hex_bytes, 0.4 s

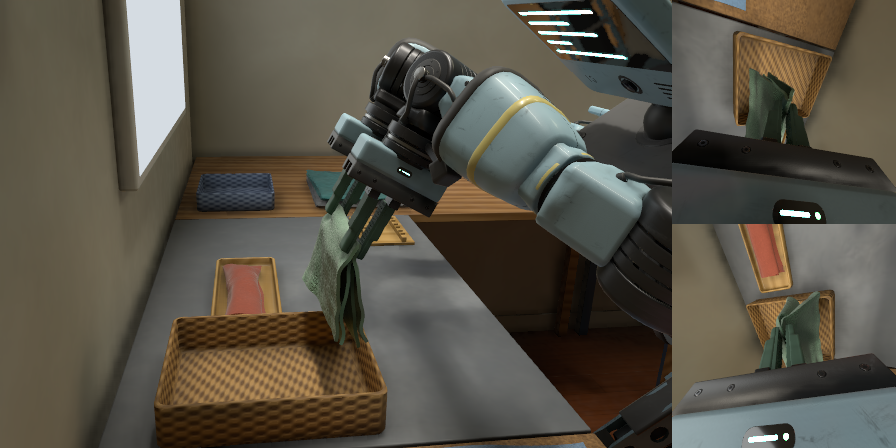R 9 250 842, -46 88 -6, 88 47 12, 7. L 29 253 696, -46 88 -7, -88 -47 -12, 8. Base. Camera 472, 1 31 95, 100 -2 0

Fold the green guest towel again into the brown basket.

800800800800800800F57800800800800800800F5480099F7FF
